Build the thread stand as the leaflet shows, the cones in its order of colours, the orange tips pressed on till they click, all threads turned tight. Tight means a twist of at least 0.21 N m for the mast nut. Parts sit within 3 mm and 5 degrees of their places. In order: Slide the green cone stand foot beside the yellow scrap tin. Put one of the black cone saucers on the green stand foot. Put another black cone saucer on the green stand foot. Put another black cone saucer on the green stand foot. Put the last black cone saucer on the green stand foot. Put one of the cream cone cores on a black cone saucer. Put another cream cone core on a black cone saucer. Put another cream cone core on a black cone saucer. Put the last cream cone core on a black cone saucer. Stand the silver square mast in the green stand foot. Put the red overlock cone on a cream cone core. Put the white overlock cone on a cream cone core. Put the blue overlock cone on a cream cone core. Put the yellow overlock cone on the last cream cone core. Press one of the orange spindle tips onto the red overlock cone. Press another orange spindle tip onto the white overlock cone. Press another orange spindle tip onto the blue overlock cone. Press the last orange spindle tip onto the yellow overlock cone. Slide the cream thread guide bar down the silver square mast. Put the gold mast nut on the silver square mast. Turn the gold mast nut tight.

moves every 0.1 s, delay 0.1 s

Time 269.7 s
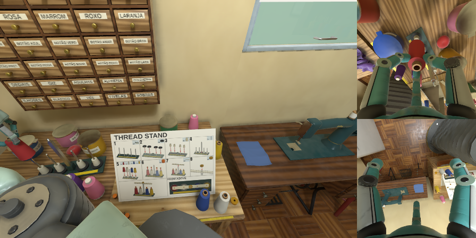C540 R615532247500600500417500556142t500418647i571541647m429541647e623505185 L336610349499600500482500598032t500524646i520489646m478487646e370553288

hold
L500506498e499508499
Re500500501 L500515498e500513499
L500526497
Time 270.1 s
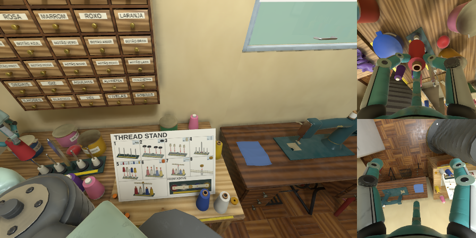C540 R615532247500600500417500556142t500418647i571541647m429541647e623505185 L336611349499600500482500598032t500524646i520489646m478488646e370553288

L500533498
L500540498
L500544498501500500500
L501545499e503526502
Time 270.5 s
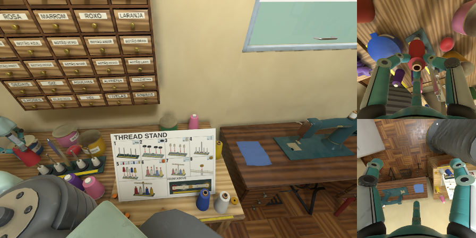C540 R615532247500600500417500556142t500418647i571541647m429541647e623505185 L335623349500600500482500598032t500524646i520489646m478488646e371559288

L500543498e503526505
L500538499
L500532499i483510491m518511491
L501524499
